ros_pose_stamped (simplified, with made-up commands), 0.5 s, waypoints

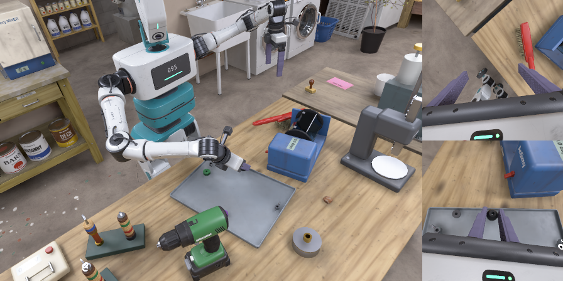R 569 -49 48, 0 64 -77, 100 0 0, 28. L 388 398 230, 0 0 -100, 83 -56 0, 128. Base. Camera 1075 -649 832, -58 51 -64, 71 70 -9
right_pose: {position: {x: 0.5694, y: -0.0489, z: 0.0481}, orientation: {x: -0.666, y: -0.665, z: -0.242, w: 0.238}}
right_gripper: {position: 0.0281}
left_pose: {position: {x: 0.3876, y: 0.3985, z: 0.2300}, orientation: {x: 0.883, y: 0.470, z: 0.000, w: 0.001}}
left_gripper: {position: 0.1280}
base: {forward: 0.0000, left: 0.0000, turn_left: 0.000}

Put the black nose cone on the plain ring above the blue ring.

right_pose: {position: {x: 0.5296, y: -0.2233, z: 0.1173}, orientation: {x: -0.839, y: -0.482, z: -0.209, w: 0.141}}
right_gripper: {position: 0.0237}
left_pose: {position: {x: 0.3872, y: 0.3986, z: 0.2301}, orientation: {x: 0.883, y: 0.470, z: 0.000, w: 0.001}}
base: {forward: -0.0002, left: 0.0000, turn_left: 0.000}
